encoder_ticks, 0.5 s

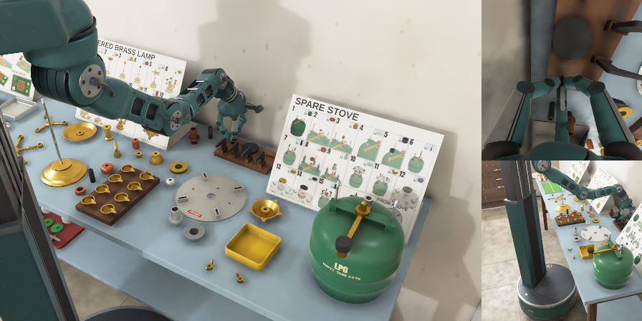R joints -43 42 52 -16 -57 -154, 525 378 47, 0 0 -100, -93 -37 0, 7, tips 0 -12 152, 10 6 152, -10 6 152. Torso joints 653. Base. Camera 113 -849 928, 27 75 -61, 94 -34 0
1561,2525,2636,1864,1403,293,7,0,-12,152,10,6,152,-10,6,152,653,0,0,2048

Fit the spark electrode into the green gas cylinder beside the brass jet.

1564,2514,2745,1845,1290,312,0,0,-5,148,1,0,147,0,0,147,653,0,0,2048
